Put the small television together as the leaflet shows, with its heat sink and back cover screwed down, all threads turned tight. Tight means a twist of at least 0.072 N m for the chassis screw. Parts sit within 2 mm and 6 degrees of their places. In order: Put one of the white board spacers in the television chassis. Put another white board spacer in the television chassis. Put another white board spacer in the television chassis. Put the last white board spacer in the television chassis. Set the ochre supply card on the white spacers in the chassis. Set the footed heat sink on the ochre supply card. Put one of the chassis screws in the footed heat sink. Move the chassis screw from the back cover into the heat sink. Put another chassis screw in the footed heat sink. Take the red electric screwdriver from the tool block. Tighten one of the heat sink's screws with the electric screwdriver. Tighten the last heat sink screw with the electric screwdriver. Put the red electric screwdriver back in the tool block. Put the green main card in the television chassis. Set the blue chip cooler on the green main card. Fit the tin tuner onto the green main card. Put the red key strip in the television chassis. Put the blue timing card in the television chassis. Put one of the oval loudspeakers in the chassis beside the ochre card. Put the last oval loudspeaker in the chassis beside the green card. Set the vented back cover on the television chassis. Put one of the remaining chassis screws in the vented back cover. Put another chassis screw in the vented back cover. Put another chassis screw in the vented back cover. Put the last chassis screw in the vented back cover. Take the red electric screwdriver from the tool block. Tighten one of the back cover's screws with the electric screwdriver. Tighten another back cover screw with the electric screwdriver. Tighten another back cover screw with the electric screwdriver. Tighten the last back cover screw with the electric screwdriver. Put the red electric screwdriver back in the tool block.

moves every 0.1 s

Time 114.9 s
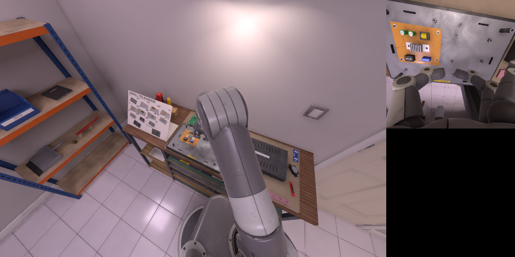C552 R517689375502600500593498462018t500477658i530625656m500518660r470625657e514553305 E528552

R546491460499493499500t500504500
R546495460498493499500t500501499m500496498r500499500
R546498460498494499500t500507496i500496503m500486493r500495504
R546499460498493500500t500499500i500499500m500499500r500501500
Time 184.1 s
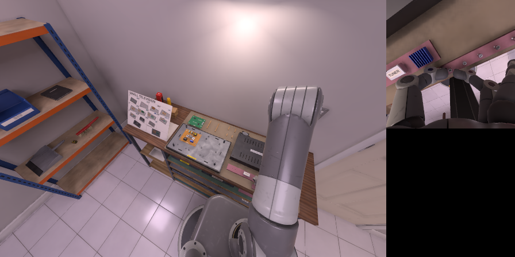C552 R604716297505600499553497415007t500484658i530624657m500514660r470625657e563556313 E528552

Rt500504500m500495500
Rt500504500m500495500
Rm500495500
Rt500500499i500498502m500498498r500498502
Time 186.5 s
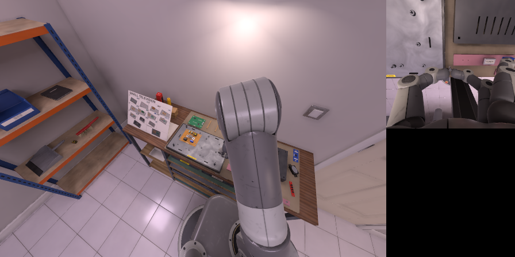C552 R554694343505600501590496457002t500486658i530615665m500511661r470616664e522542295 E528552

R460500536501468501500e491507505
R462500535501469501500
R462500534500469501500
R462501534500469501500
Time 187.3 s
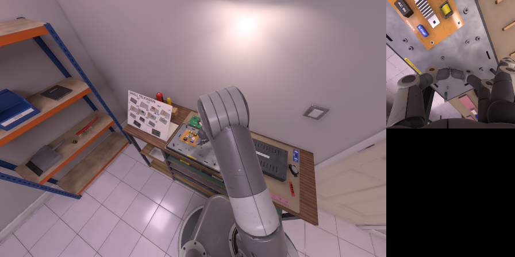C552 R521695373502600504589496545002t500486658i530615665m500511661r470616664e515554305 E528552

R465508531500477501500
R470508527501482501500
R475508522501486501500
R481507517501491500500
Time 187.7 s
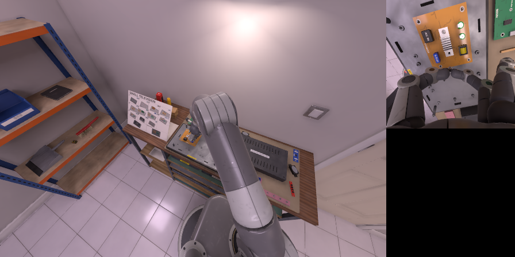C552 R505699388500600504568497573002t500486658i530615665m500511661r470616664e513563312 E528552

R487505512501494500500
R493502506
hold
hold
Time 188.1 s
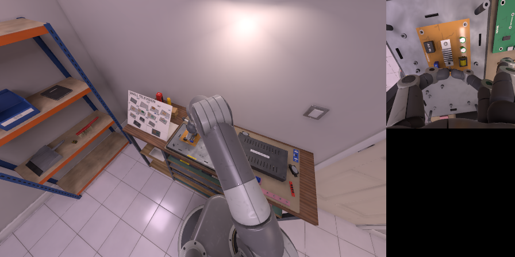C552 R501701391500600505564496577002t500486658i530615665m500511661r470616664e511566314 E528552

hold
R500500500
hold
hold
R500505500
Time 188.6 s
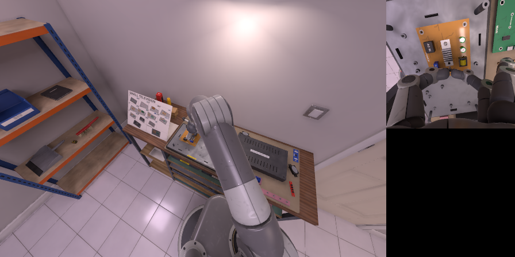C552 R501701391500600505564496577002t500486658i530615665m500511661r470616664e511566314 E528552

R499510500
R499510500
R500507500
R501505499
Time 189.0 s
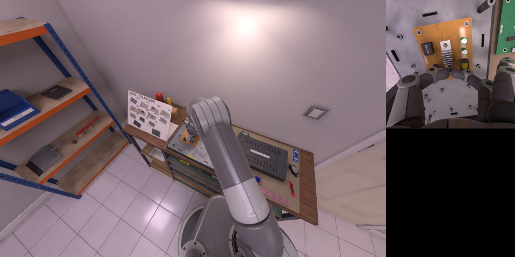C552 R501705391500600505564496577002t500486658i530615665m500511661r470616664e511569316 E528552

R500504500
hold
R500501500
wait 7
R500500499
hold
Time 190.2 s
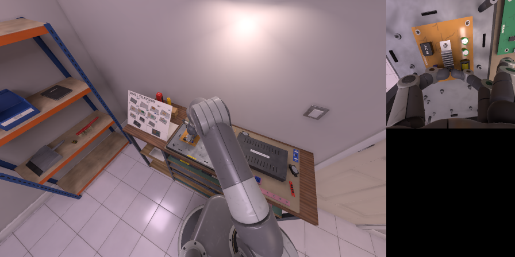C552 R501706391500600505564496577002t500486658i530615665m500511661r470616664e511569316 E528552

hold
Rt500501500m500497498
hold
hold
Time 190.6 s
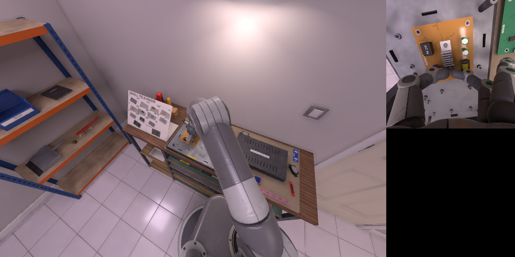C552 R501706391500600505564496577001t500485658i530615665m500510660r470616664e511569316 E528552

hold
hold
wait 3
R500499499
hold
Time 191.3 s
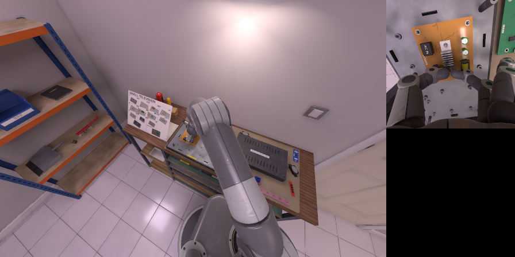C552 R501706391500600505564496577001t500485658i530615665m500510660r470616664e511569316 E528552

hold
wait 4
R500501500
hold
R500501500
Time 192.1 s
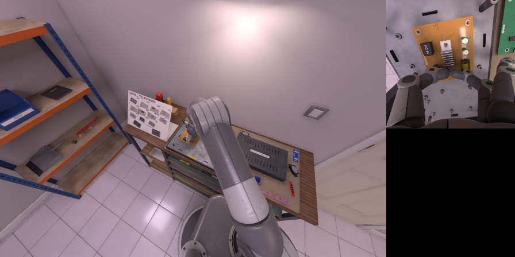C552 R501706391500600505564496577001t500485658i530615665m500510660r470616664e511569316 E528552

hold
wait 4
Rm500499499
hold
hold
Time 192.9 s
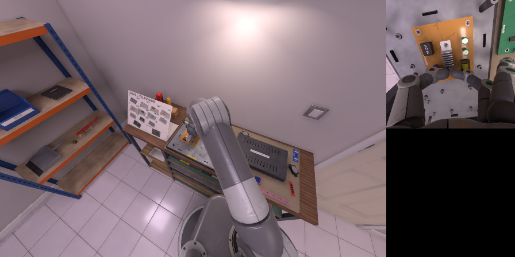C552 R501706391500600505564496577002t500486658i530615665m500510660r470616664e511569316 E528552

hold
hold
hold
hold
hold
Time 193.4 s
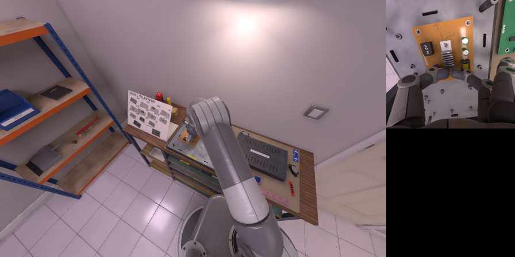C552 R501706391500600505564496577002t500486658i530615665m500511660r470616664e511569316 E528552

hold
hold
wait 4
R501501501498500501500
R501500501496500502500
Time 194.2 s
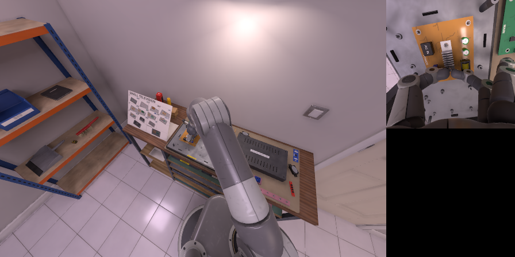C552 R501706391499600504564498577002t500486658i530615665m500511660r470616664e511570317 E528552

R501500501497500502500
Rt500502499m500498500
hold
hold
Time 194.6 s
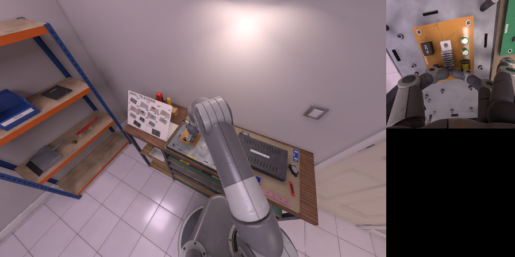C552 R501706391497600501564501577001t500486658i530615665m500511661r470616664e513571318 E528552

hold
hold
hold
hold
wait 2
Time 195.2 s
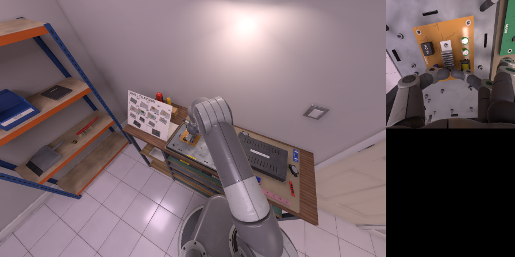C552 R501706391497600501564501577001t500486658i530615665m500511661r470616664e513571318 E528552

hold
hold
R500500499501500499500
R500500499502500499500
hold
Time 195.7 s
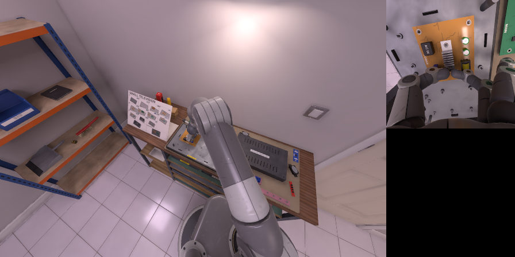C552 R501706391498600503564499577001t500486658i530615665m500511661r470616664e512570317 E528552

hold
hold
R500500500
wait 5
R501500500
hold
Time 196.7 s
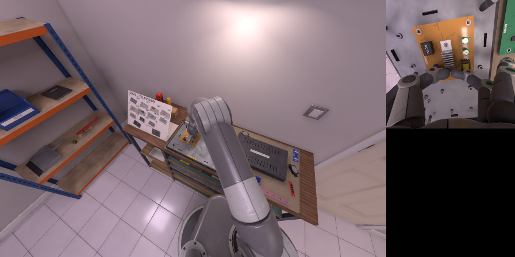C552 R501706391498600503564499577001t500486658i530615665m500511661r470616664e512570317 E528552

hold
R500500500
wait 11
Rt500501499i500502498m500499499
Rt500501500i500501500m500499500
Rt500498500m500502500
Rt500497500i500502499m500503500
Rt500495500i500501500m500505500
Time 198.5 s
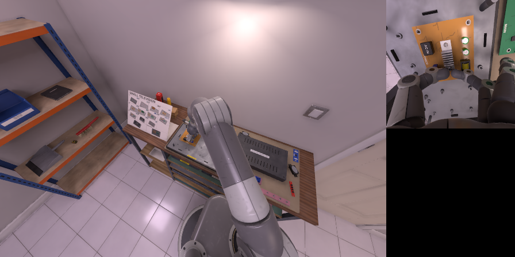C552 R501706391498600503564499577003t500485658i530615665m500512661r470616664e512570317 E528552

Rt500494500i500503498m500507500r500502498
Rt500494500i500505496m500506500r500505496
Ri500508494m500505500r500507495
Rt500496500i500506494r500506495
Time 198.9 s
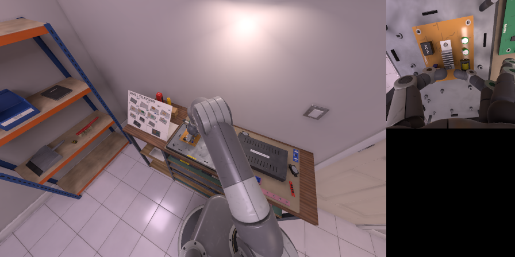C552 R501706391498600503564499577013t500481658i530618663m500517660r470619662e512570317 E528552

Ri500504496r500504497
Ri500504496r500502498
Rt500501500i500504496m500500499r500501499
Rt500502500i500503497m500499499r500498502
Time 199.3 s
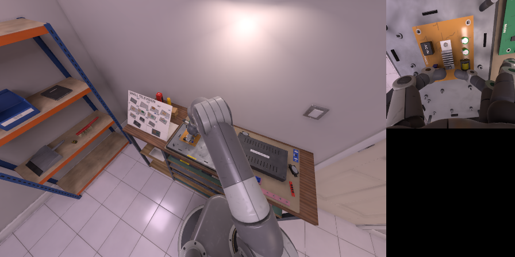C552 R501706391498600503564499577016t500479657i530620662m500518660r470623659e512570317 E528552

Ri500502499r500498501
Ri500501499m500499500r500499501
R501493500
R501481500i500499500r500496503
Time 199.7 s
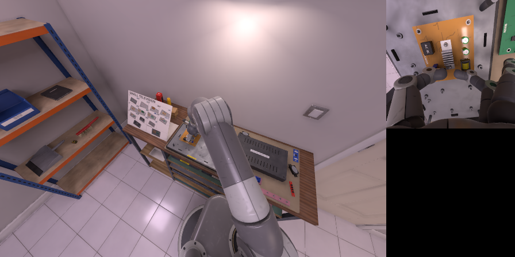C552 R501705391498600503564499577013t500481657i530620661m500517659r470621660e512569316 E528552

R502467498i500497502m500499500r500498501
R505456496i500496503
R508449495i500506495r500506495
R509443494i500503498r500503498
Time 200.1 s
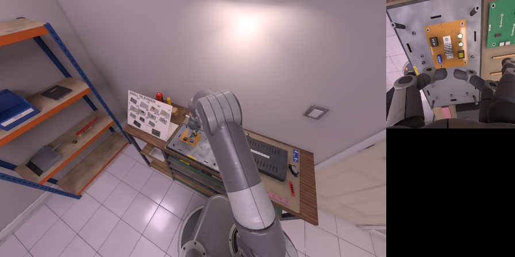C552 R503687390498600504564499577012t500481657i530617663m500516659r470619661e515558309 E528552

R510440493t500501500i500501499r500499501
R510439493t500501501i500504497m500501501r500503498
R511440492
R513440492t500500501
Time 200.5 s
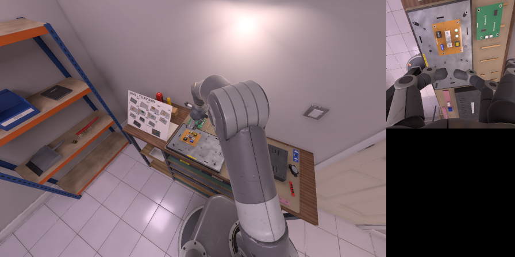C552 R507661386498600504564498577012t500481658i530624658m500517659r470623659e521544297 E528552

R518442490498500499500
R526447487
R536456484
R547466481e518482475
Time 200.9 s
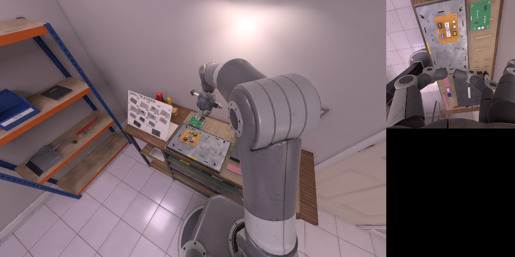C552 R519637381499600503564499577012t500481658i530625657m500517660r470624657e528535286 E528552

R553477479
R555489478
R558496477
R558499477
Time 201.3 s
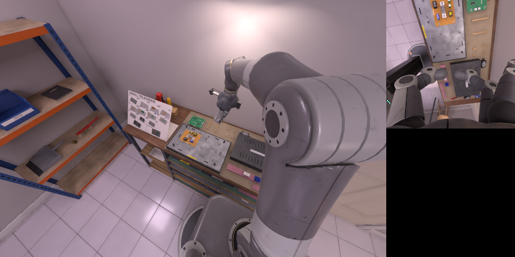C552 R543631370498600503564499577012t500481658i530625657m500517660r470624657e537528276 E528552

R557499475499500499500
R555500473
R553500470
R552500467499500499500
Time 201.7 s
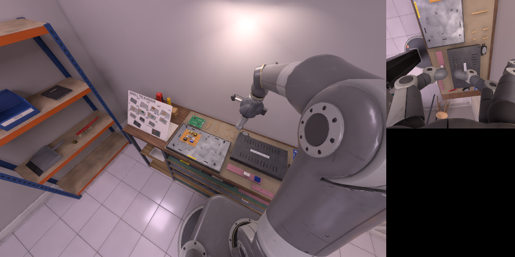C552 R567631358499600502564499577012t500481658i530625657m500517660r470624657e544525268 E528552

R551500464
R548500462
R545500459
R543500456
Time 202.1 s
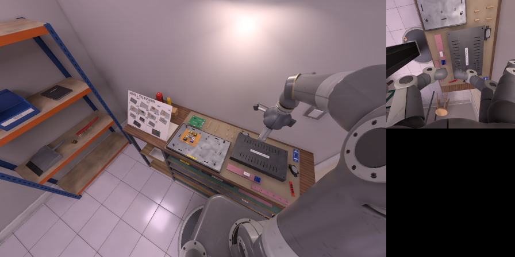C552 R586631344499600502564499577012t500481658i530625657m500517660r470624657e550523258 E528552

R542500455499500499500
R542500455
R541500455
R542500455
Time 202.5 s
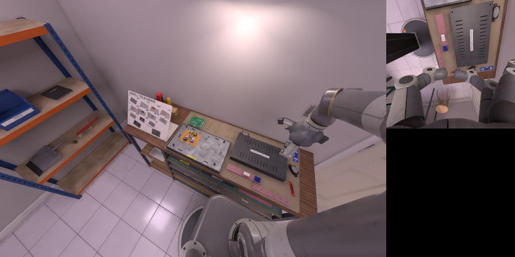C552 R605631323499600502564499577012t500481658i530625657m500517660r470624657e552522248 E528552

R542502456
R542504458498500499500
R540507461
R537510465
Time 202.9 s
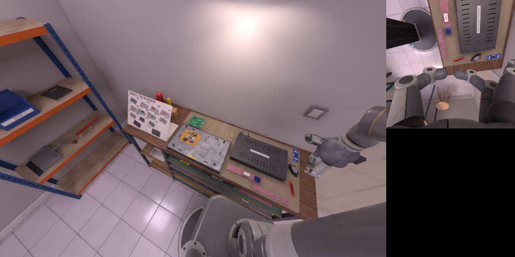C552 R625633302500600501564500577012t500481658i530625657m500517660r470624657e554522247 E528552

R532512471
R527514478
R519511486e506503519
R509505494
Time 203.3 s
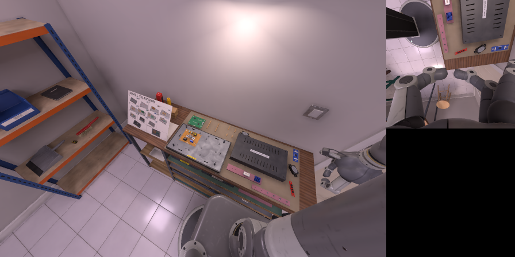C552 R637639291500600500564500577012t500481658i530625657m500517660r470624657e558523255 E528552

hold
hold
hold
B500500502
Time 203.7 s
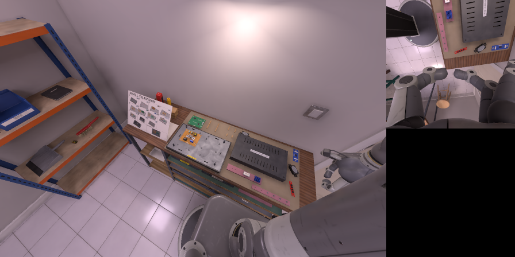C552 R637639291500600500564500577012t500481658i530625657m500517660r470624657e558523255 E528552

B499500506
B498500514
B496500521
R499500501 B495500528
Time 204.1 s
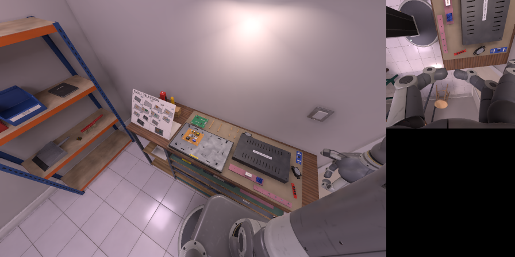C552 R637639291500600500564500577012t500481658i530625657m500517660r470624657e558523255 E528552

B494500534
B493500541
B492500547
B491500553
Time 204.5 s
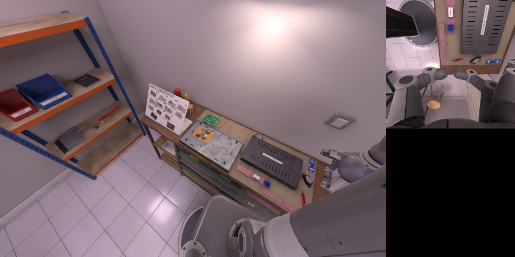C552 R637639291500600500564500577012t500481658i530625657m500517660r470624657e558523255 E528552

B490499558
B489499563
B489499567
B488499570
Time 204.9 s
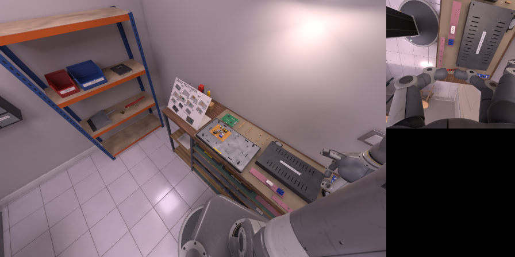C552 R637639291500600500564500577012t500481658i530625657m500517660r470624657e558523255 E528552

R500500501 B487499573
B487499577
B486499579
B486499581
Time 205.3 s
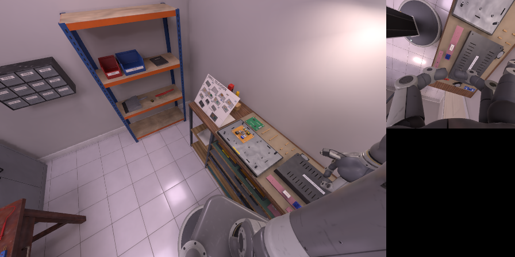C552 R637639292500600500564500577012t500481658i530625657m500517660r470624657e558523255 E528552

B486499582
B486499582
R500500500 B486499582
B486499582
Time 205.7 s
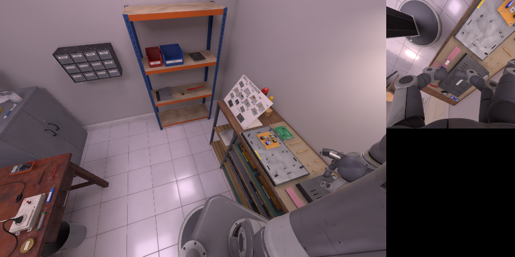C552 R637639292500600500564500577012t500481658i530625657m500517660r470624657e558523255 E528552

B486499581
B487499578
B487499575
B487499572
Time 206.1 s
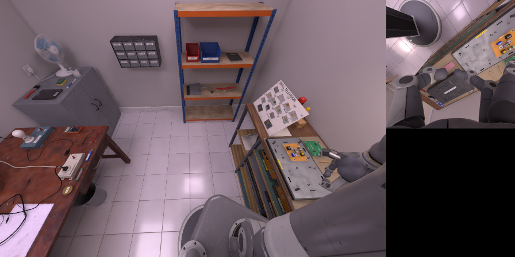C552 R637639292500600500564500577012t500481658i530625657m500517660r470624657e558523255 E528552

B488499569
B489499565
B490499559
B491499554
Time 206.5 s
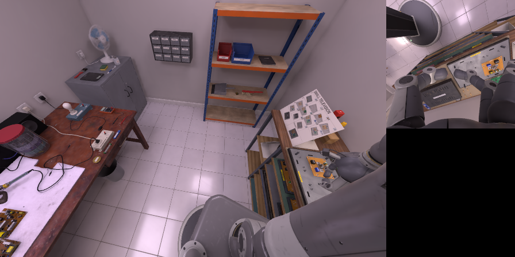C552 R637639292500600500564500577012t500481658i530625657m500517660r470624657e558523255 E528552

R500500499 B492499549
B492499543
B493499537
B495499530
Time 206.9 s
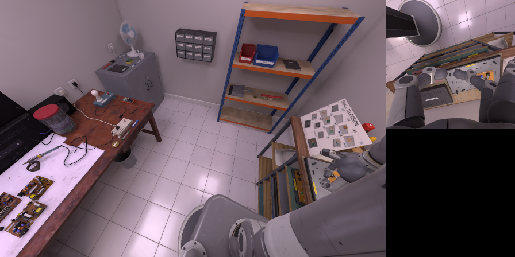C552 R637639292500600500564500577012t500481658i530625657m500517660r470624657e558523255 E528552

R501500500 B496499524
R501500500 B497499517
R501500499 B499499510
hold
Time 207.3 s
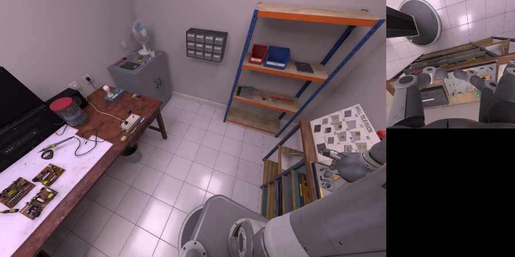C552 R637639291500600500564500577012t500481658i530625657m500517660r470624657e558523256 E528552

B505499501
B513499500
B522499501
B530500504
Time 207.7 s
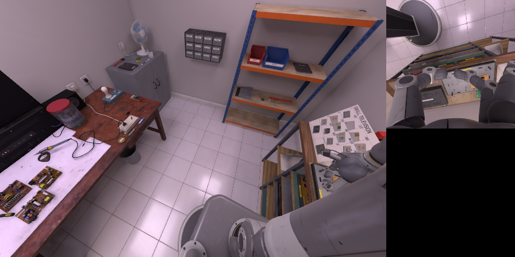C552 R637639291500600500564500577012t500481658i530625657m500517660r470624657e558523256 E528552

B538500506
B544500505
B550500504
B555500504
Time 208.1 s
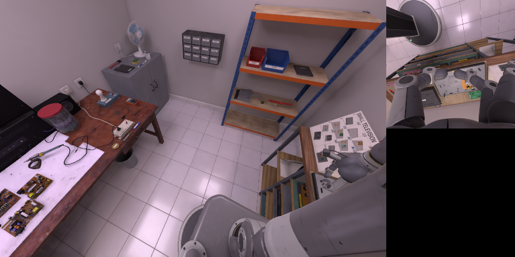C552 R637639291500600500564500577012t500481658i530625657m500517660r470624657e558523256 E528552

B560501504
B564501504
B567501502
B569501501
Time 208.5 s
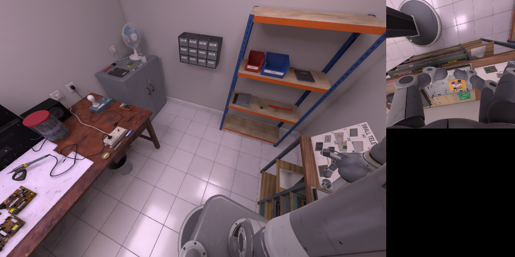C552 R637639291500600500564500577012t500481658i530625657m500517660r470624657e558523255 E528552

B570501501
B569501500
B567500500
B565500499
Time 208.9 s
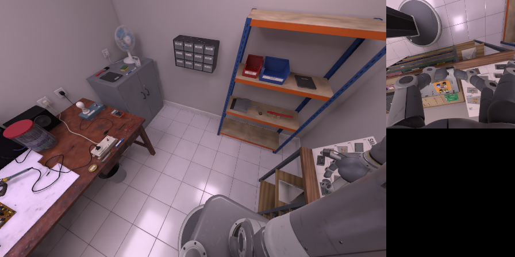C552 R637639291500600500564500577012t500481658i530625657m500517660r470624657e558523255 E528552

B562500500
B558501501
B553500500
B548500498
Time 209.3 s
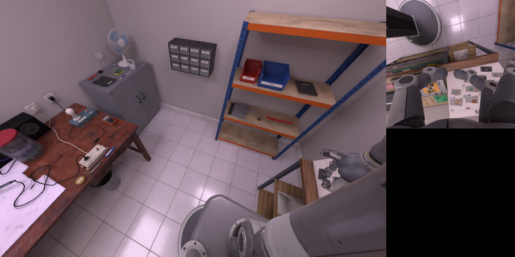C552 R637639291500600500564500577012t500481658i530625657m500517660r470624657e558523255 E528552

B541500499
B534500501
B526500500
B518500500
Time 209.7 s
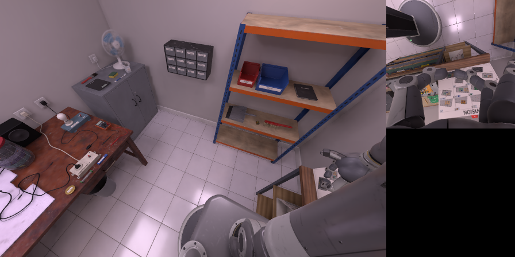C552 R637639291500600500564500577012t500481658i530625657m500517660r470624657e558523255 E528552

B510500500
B503500498
B500500494
B501500486
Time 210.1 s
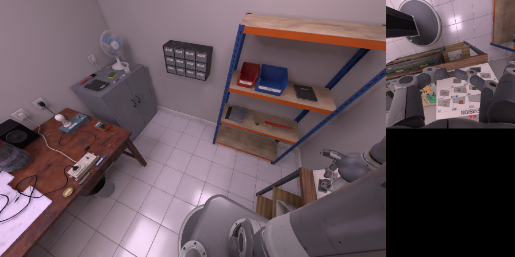C552 R637639291500600500564500577012t500481658i530625657m500517660r470624657e558523256 E528552

B502500479
R501500500 B503500472
B504500466
B504500460
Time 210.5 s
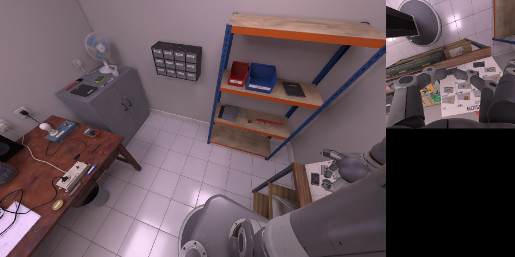C552 R637639291500600500564500577012t500481658i530625657m500517660r470624657e558523255 E528552

B504500454
B505500448
B506500443
B507500438
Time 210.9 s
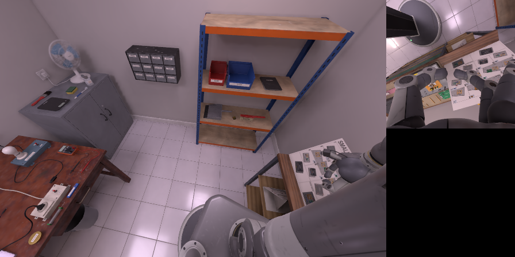C552 R637639291500600500564500577012t500481658i530625657m500517660r470624657e558523255 E528552

B507500434
R501500499 B508500429
B508500426
B508500423
